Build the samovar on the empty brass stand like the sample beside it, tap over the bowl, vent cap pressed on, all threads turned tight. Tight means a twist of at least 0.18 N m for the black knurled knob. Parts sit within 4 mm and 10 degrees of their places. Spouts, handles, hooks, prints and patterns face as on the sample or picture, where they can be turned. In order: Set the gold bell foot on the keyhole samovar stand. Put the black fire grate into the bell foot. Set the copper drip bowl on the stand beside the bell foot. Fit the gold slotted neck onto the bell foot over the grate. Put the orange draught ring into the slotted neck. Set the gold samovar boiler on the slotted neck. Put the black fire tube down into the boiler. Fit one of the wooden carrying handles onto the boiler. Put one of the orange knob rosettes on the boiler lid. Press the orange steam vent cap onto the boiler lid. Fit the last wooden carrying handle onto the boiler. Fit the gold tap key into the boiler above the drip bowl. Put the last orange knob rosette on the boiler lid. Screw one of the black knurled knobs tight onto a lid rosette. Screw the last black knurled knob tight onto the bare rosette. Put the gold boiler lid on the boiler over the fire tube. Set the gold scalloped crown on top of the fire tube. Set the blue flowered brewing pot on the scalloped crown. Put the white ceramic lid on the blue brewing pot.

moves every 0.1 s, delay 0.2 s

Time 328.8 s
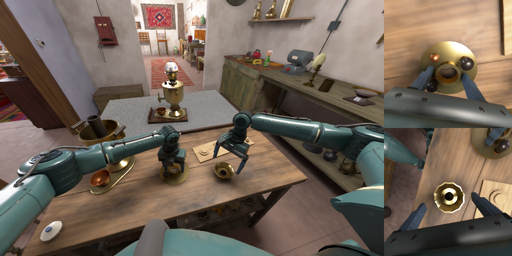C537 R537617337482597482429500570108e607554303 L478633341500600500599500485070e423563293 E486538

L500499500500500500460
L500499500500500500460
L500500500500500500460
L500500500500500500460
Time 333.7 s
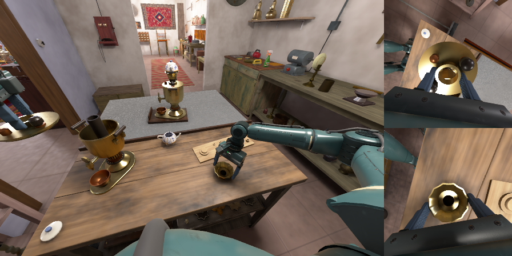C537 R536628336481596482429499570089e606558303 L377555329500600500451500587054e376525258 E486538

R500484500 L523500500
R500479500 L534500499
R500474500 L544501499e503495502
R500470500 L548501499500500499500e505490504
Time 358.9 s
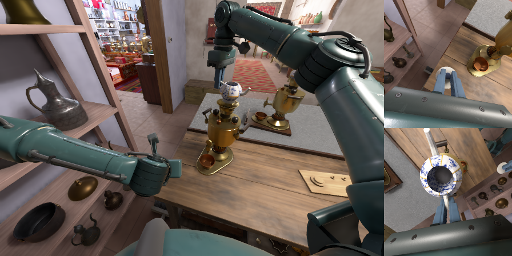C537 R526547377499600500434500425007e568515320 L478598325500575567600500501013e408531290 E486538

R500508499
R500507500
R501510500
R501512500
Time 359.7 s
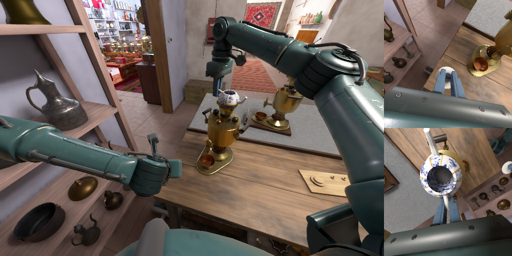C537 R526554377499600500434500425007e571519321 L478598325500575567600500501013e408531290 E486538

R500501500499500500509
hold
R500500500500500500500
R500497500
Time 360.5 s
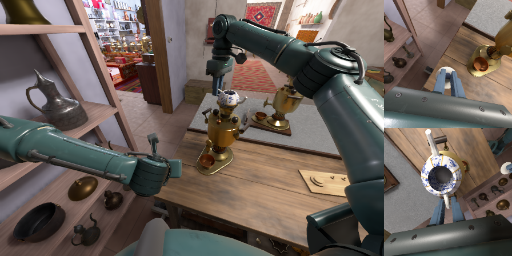C537 R526551377499600500434499425016e569518321 L478598325500575567600500501013e408531290 E486538

R500475500
R500477500
R500482500
R500489500
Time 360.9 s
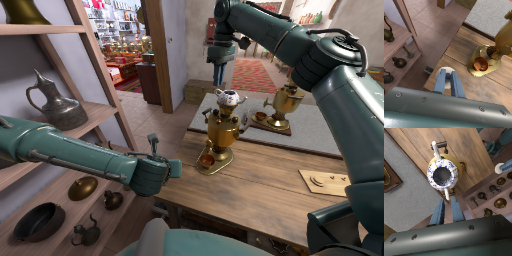C537 R526540377499600500434499425016e565513320 L478598325500575567600500501013e408531290 E486538

hold
hold
hold
B499499498
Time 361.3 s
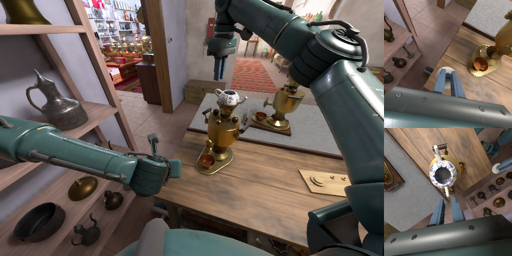C537 R526537377499600500434499425016e563512319 L478598325500575567600500501013e408531290 E486538

B496495491
B492489482
B488483472
B484478464
B481474457
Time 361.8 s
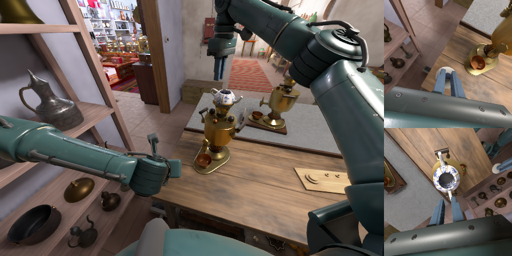C537 R526537377500600500434499425016e566512318 L478599325500575567600500501013e411531291 E486538

B478471451
B476469446
B474467443
B474466442
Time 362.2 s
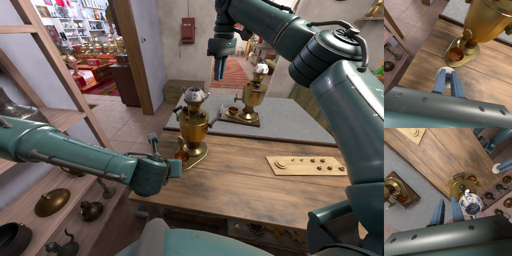C537 R526537377499600500434499425016e568512317 L478599324500575566600500501013e412531291 E486538

B474466442
B475468445
B477470448
B480473454
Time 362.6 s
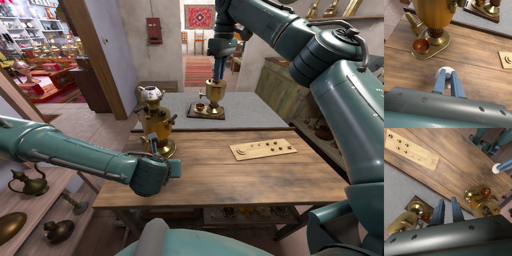C537 R526537377499600500434499425016e567512317 L478598324499575566600500501013e412531291 E486538

B483477460
B486482468
B490486476
B494491485
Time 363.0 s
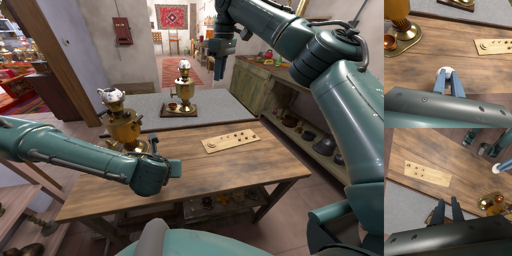C537 R526537377499600500434499425016e565512318 L478598325499575567600500501013e410531291 E486538

hold
hold
hold
hold
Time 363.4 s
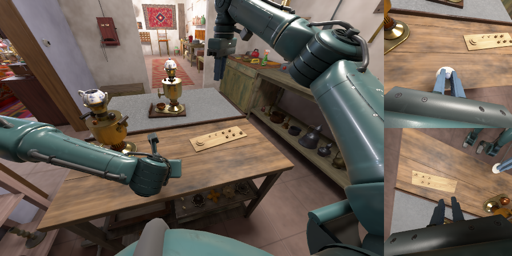C537 R526537377499600500434499425016e563512320 L478598325499575567600500501013e408531290 E486538

hold
hold
hold
L501495499500499500500
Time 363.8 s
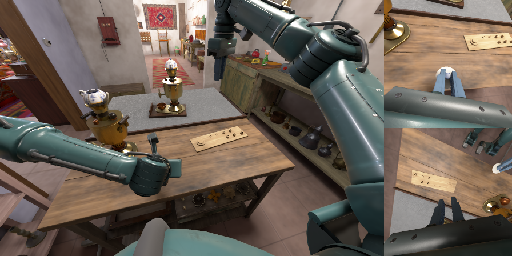C537 R526537377499600500434499425016e563512319 L478598325500575567600500501013e408531290 E486538

L503489498500498500500
L501479499500497500500
L498469501500495500500
L490462506500494500500
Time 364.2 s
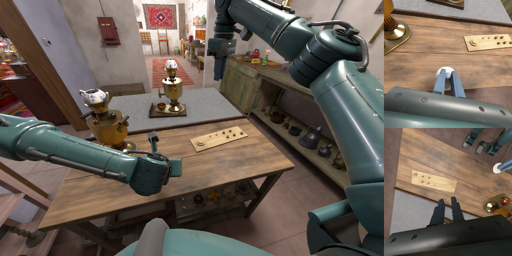C537 R526537377499600500434499425016e563512319 L479595324498575567600500503013e409528290 E486538

L483458511500493500500
L478458514500492500500
L474459516500492500500
L472462518500493500500
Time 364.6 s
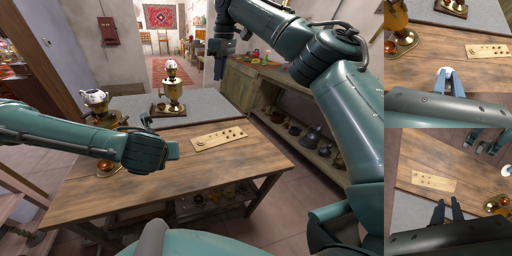C537 R526537377499600500434499425016e563512319 L473578327492575566599499513013e404518285 E486538

L470464520501493500500
L468466521501492500500
L467467521500492500500
L467469521500492501500
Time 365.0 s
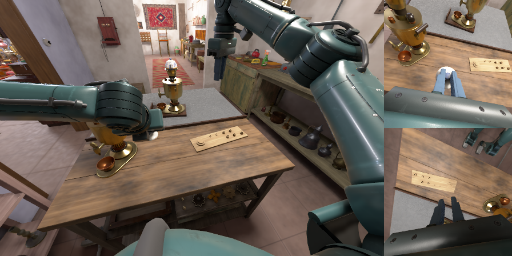C537 R526537377499600500434499425016e564512319 L461561335485575565597499524013e397512277 E486538

L465471522500492501500
L464473523500493500500e494493490
L463474524501493500500e495493491
L462476525501492500500
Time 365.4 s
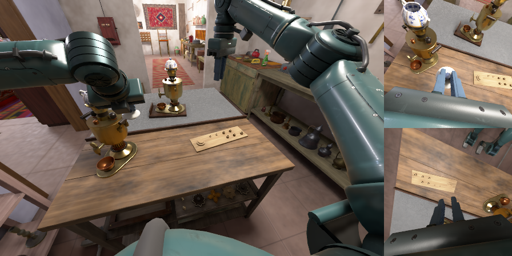C537 R526537377499600500434499425016e563512319 L445548345477575562594500535013e393509273 E486538

L461480525500492500500
L460483526501493500500
L460487526501493501500
L464494523500493501500
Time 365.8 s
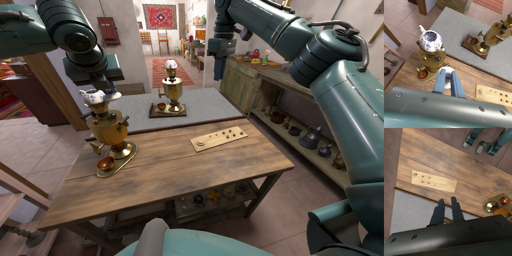C537 R526537377499600500434499425016e564512319 L428538356470575559589499546013e392509271 E486538

L471500519500494500500
L480502513501496500500
L488502508
L494502503
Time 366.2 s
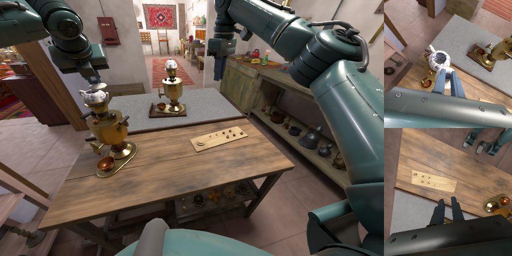C537 R526537377499600500434499425016e564512319 L413536365465575556584499554013e393510273 E486538

hold
hold
L501500500500499500500
hold
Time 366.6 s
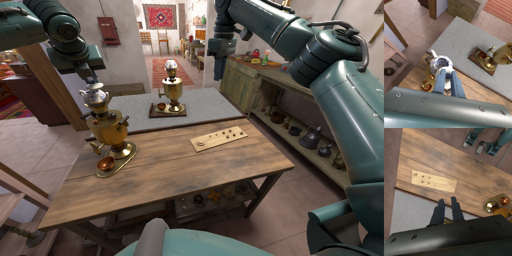C537 R526537377499600500434499425016e564512319 L411536367464574556584499555013e393511273 E486538

hold
hold
L497500502
L493500504
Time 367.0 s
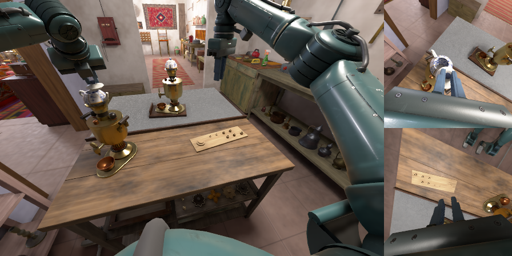C537 R526537377499600500434499425016e564512319 L411536367464574556583499555013e393511273 E486538

L488502508
L482504512499500500500
L481507513
L483509512e501503502
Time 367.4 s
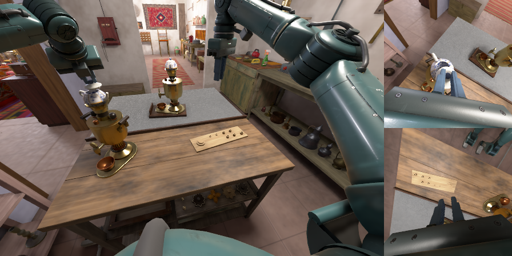C537 R526537377499600500434499425016e564512320 L406537370464575555583500555013e393512274 E486538

L490510507
L497509502
L500509500
L500507500
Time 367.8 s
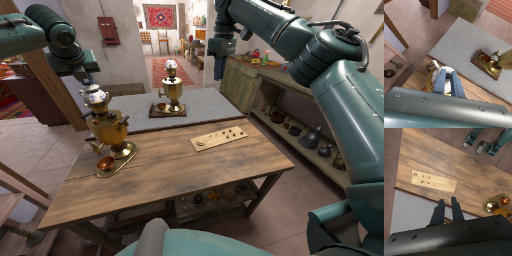C537 R526537377499600500434499425016e563512319 L401541373464575555583500555013e393514275 E486538

L499505500
L499504501
hold
hold
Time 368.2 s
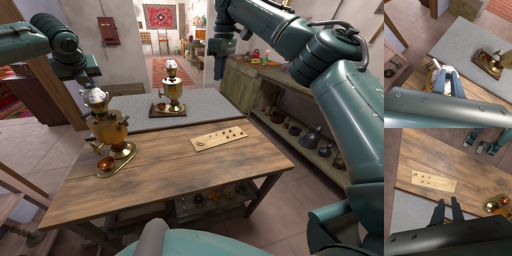C537 R526537377499600500434499425016e563512319 L401544374464575555583500555013e393515275 E486538

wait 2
L500502500500500500510
hold
L499501500
hold
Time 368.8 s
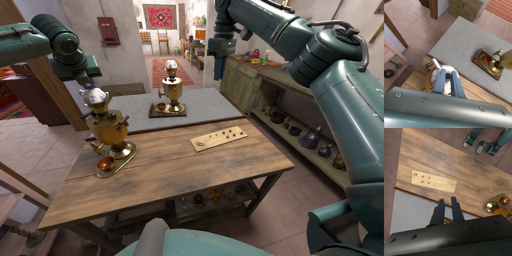C537 R526537377499600500434499425016e563512320 L401544374464575556583500555020e393515275 E486538

hold
L500496500
L500490500
L500482497
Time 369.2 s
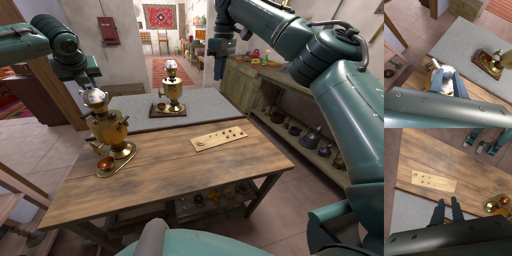C537 R526537377499600500434499425016e563512320 L401544374464575555583500555023e393515275 E486538

L501477491
L502479477
L504485464
L504493455e477494469
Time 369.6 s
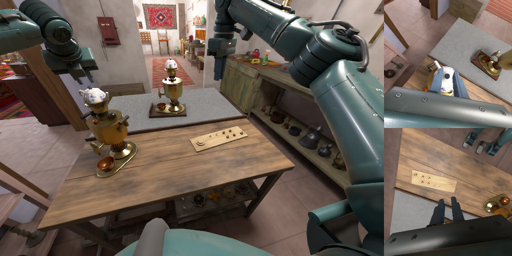C537 R526537377499600500434499425016e563512319 L401536371464575555583500555023e391511272 E486538

L504499452500500500537
L504501456
L504501464
L503501475
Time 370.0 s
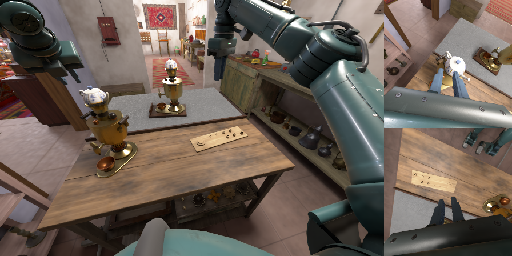C537 R526537377499600500434499425016e563512320 L403533351464574556583499555028e382511259 E486538

L501500485
L501499493
hold
hold
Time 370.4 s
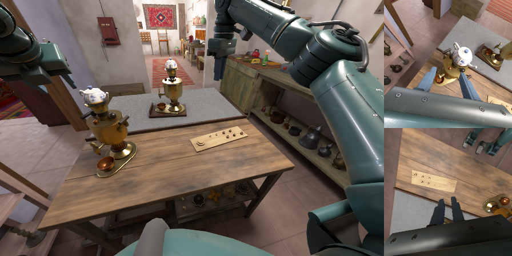C537 R526537377499600500434499425016e563512320 L404533341464575556583499555060e379511254 E486538

hold
hold
hold
hold
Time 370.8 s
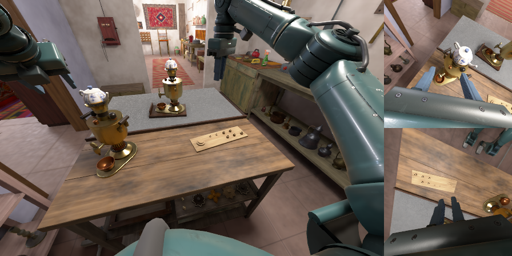C537 R526537377499600500434499425016e563512319 L404533341464575556583499555060e379511254 E486538

hold
hold
hold
hold
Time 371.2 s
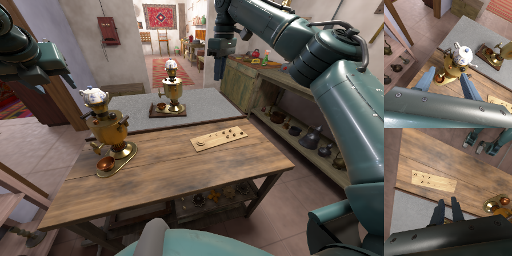C537 R526537377499600500434499425016e564512319 L404533341464575555583500555060e379511254 E486538

done
